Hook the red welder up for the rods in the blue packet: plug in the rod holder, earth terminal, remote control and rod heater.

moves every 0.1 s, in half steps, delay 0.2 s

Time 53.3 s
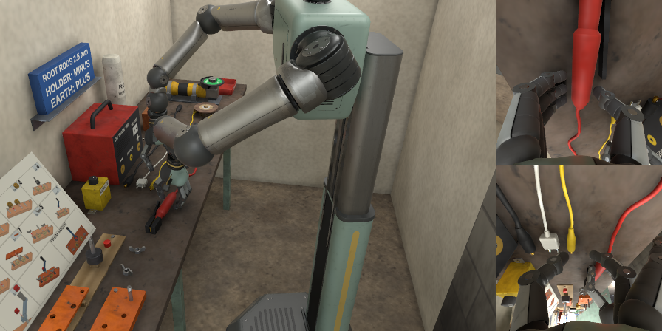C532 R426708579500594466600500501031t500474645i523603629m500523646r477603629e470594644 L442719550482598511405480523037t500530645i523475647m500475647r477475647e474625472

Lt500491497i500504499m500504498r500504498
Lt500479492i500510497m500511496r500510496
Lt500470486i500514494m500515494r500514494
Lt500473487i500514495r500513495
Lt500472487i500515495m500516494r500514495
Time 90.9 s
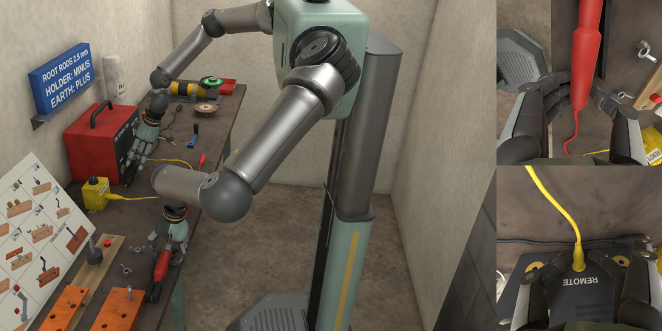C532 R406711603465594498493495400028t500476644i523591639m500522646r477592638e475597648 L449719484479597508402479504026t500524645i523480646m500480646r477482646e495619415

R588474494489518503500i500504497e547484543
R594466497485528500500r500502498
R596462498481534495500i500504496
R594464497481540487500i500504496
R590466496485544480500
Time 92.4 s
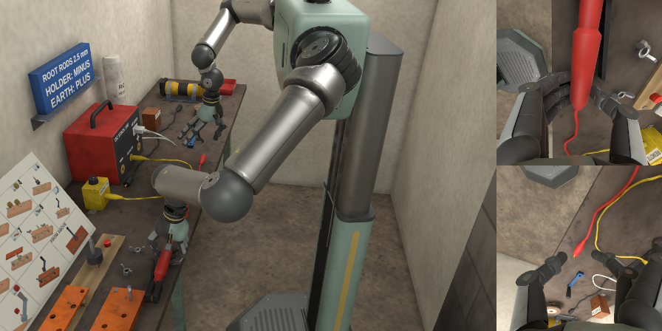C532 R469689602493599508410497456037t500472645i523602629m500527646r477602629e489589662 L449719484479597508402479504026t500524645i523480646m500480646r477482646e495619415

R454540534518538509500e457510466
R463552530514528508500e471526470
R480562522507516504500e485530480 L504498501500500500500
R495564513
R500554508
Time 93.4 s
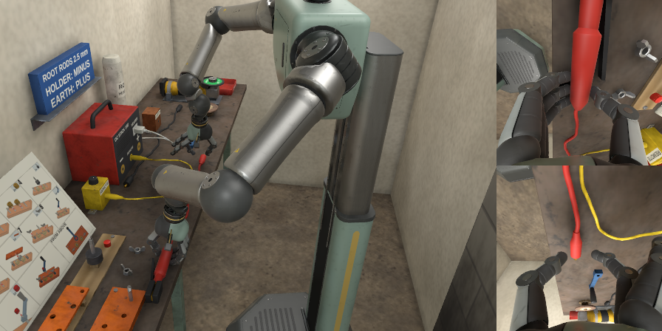C532 R459711613496596526400497496037t500472645i523602629m500527646r477602629e477596651 L449719484479598508402479504026t500524645i523480646m500480646r477482646e495619415

hold
hold
R504520507500494500500
R508540517500488500500
R509544515
R504538509
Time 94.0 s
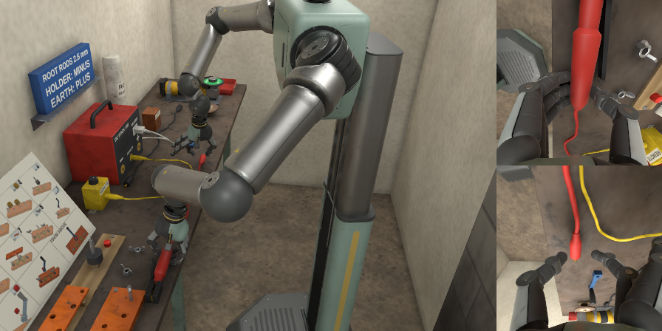C532 R459713614495597526400496494037t500472645i523602629m500527646r477602629e478597651 L449719484479597508402479504026t500524645i523480646m500480646r477482646e495619415

R501522502
hold
hold
Rt500502500m500497500
Rt500506500m500494500
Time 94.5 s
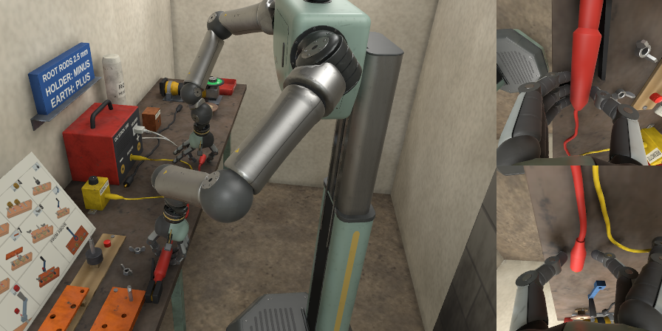C532 R460720616494596526401497490037t500472644i523602629m500527646r477602629e479600651 L449719484479597508402479504026t500524645i523480646m500480646r477482646e495619415

Rt500509500m500491500
Rt500511500m500489500
Rt500503500m500499500
Rt500509497i500498502m500485494r500498502 Lm500513496r500509498
Rt500523490i500496504m500466481r500495505
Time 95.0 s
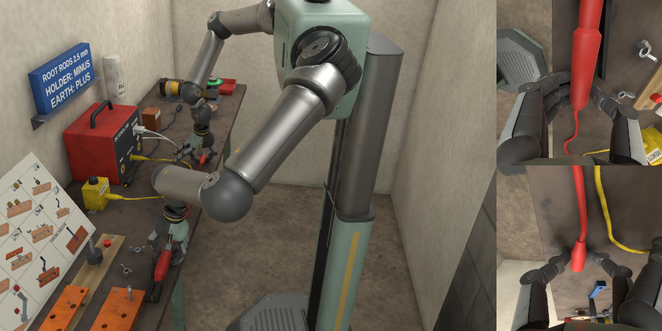C532 R460720616495596526401497490022t500478645i523602629m500518647r477602629e479600651 L449719484479597508402479504026t500524645i523480646m500480646r477482646e495619415

Rt500535480i500494505m500452465r500494505
Rt500536479i500494505m500454465r500494505
Rt500537478i500494505m500454465r500494505
Rt500536479i500494505r500494505
Ri500493505r500493505 Lt500479491i500511496m500513496
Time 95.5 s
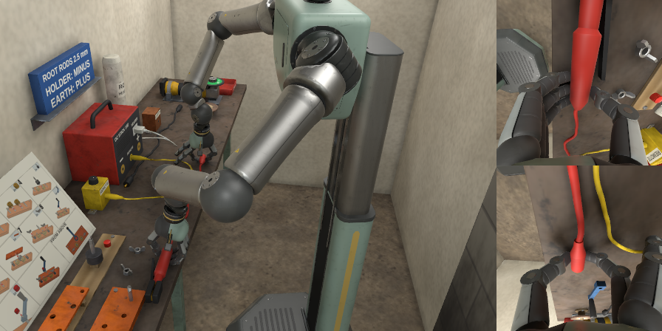C532 R460721616495597526401497490017t500480643i523596634m500514644r477596635e479600651 L449719484479597508402479504026t500523645i523480646m500480646r477481647e495619415

Rr500495503 Lr500509497
Lt500479492m500512496
Ri500497502r500497502 Lm500513496
Ri500496502r500495503
R500494500
R500486500
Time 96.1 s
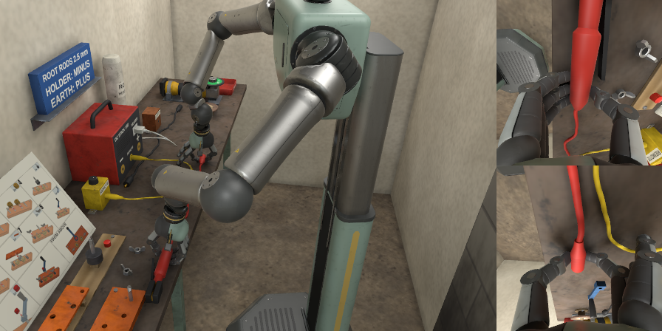C532 R460721616494597526401497490017t500480643i523589640m500514644r477588640e479600651 L449719484479597508402479504026t500523645i523480646m500480647r477481647e495619415

R502464499501488502500t500534481i500496502m500456468r500498501
R504438499503468503500t500529485i500494503m500461476r500496502 L502496499
R501426496503454505500t500523490i500493504m500468483r500495503
R491430487503448505500t500521492m500472487r500496502
R475448475503446505500t500524489i500498501m500467482r500499500
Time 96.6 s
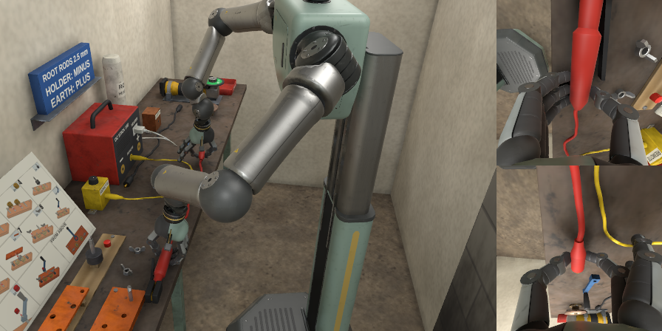C532 R460714616490596526402496480017t500480643i523582643m500515645r477583643e480597654 L449719484479598508402479504026t500523645i523480646m500480647r477481647e495619415

R456470462501444504500t500528486i500501499m500462476r500501499
R441488450499444504500t500531484m500457471r500501499e482490491
R434496444497444505500t500534481i500501499m500454466r500499500e481492487
R433498441495444505500t500535479i500499500m500452463e484494490
R434498442493444504500r500498501e488496491
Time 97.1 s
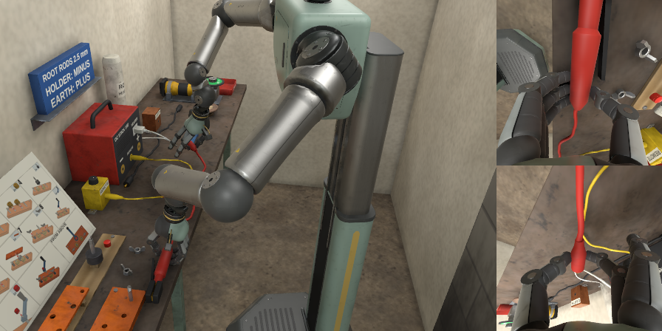C532 R451702608475595518425492435017t500481644i523579645m500515645r477580644e482591656 L449719484479597508402479504026t500523645i523480646m500480647r477481647e495619415

R433498441491444504500e485496488
R432498443491444502500e480498482
R430498443494442500500e470496474
R430498443494444500500e463494466
R436506452496452499500
